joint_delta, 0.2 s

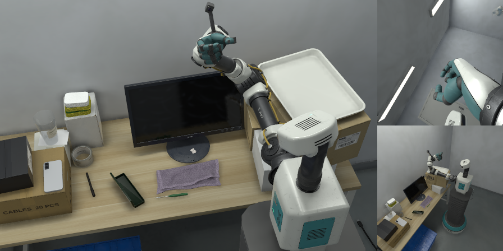R joints 52 91 112 13 38 -128, 190 -264 938, -41 76 50, 91 40 13, 12, tips 17 28 106, 17 66 108, 6 44 75, -10 40 66, -22 39 60. Torso joints 382. Camera 458 814 1828, -10 -67 -74, -98 17 -3

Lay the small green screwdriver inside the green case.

R500496501493495503501t500500500i499500500m500499500r500500500l500500500
